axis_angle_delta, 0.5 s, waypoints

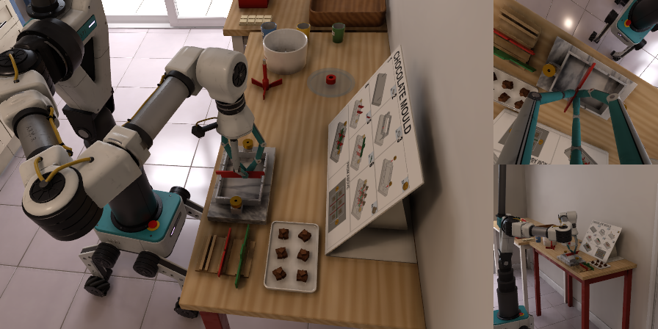R 521 -164 78, 6 1 -100, -10 99 1, 1, tips 0 -8 199, 4 4 199, -5 4 198. Base. Camera 765 -806 847, -24 64 -74, 96 26 -8

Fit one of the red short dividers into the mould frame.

position: -0.1 0.0 -1.1; rotation: -0.62 0.43 0.65 1.4; gripper: 0.4; thumb: 0.0 1.2 -0.5; index: -1.4 -1.0 -0.7; middle: 1.2 -0.9 -0.6
base: 0.0 0.0 0.0
